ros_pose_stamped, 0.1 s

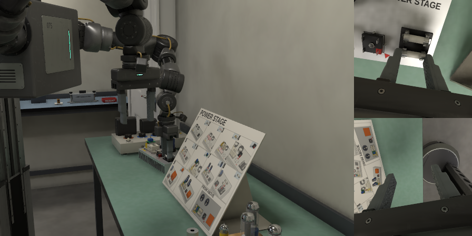R 440 -267 313, 0 0 -100, -82 -58 0, 60. L 437 240 69, 1 0 -100, 55 -83 0, 37. Base. Camera 648 -1159 490, -12 97 -19, 99 12 -1
right_pose: {position: {x: 0.4401, y: -0.2671, z: 0.3129}, orientation: {x: -0.888, y: 0.460, z: -0.001, w: 0.001}}
right_gripper: {position: 0.0598}
left_pose: {position: {x: 0.4366, y: 0.2396, z: 0.0686}, orientation: {x: 0.957, y: 0.290, z: 0.003, w: 0.001}}
left_gripper: {position: 0.0368}
base: {forward: 0.0000, left: 0.0000, turn_left: 0.000}

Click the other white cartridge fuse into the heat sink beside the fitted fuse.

right_pose: {position: {x: 0.4397, y: -0.2675, z: 0.3127}, orientation: {x: -0.888, y: 0.460, z: -0.001, w: 0.001}}
left_pose: {position: {x: 0.4358, y: 0.2394, z: 0.0694}, orientation: {x: 0.957, y: 0.290, z: 0.003, w: 0.001}}
left_gripper: {position: 0.0488}
